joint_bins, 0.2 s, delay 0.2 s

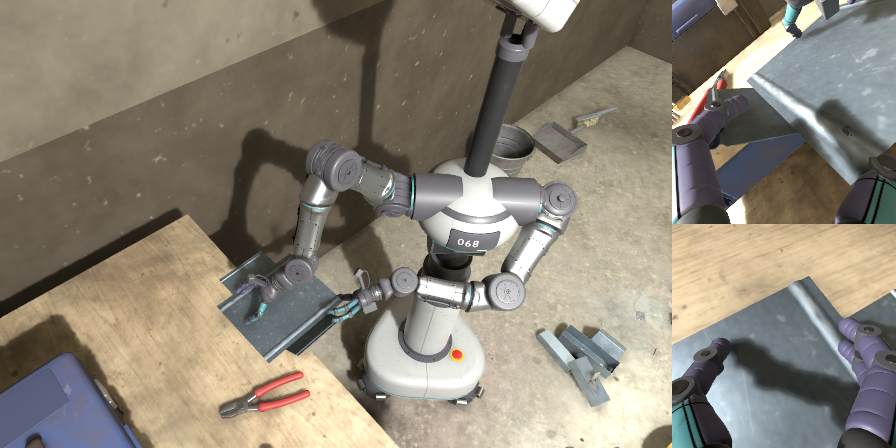R joints 157 30 -32 117 57 38 46, 269 -500 15, 22 -74 -63, -94 -34 8, 66, tips 0 -39 96, 8 38 97, -8 39 96. L joints 60 -23 93 76 -6 33 -62, 267 -310 17, 39 -91 -13, -76 -25 -60, 56, tips 0 34 95, 8 -26 96, -8 -41 95. Torso joints 198. Camera 809 -272 945, -65 -3 -76, -6 100 1

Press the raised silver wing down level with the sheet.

128 128 128 128 127 128 128 207 128 128 128 128 128 128 128 128 128 121 128 131 125 119 120 149 0 128 130 130 128 126 129 128 127 129 128
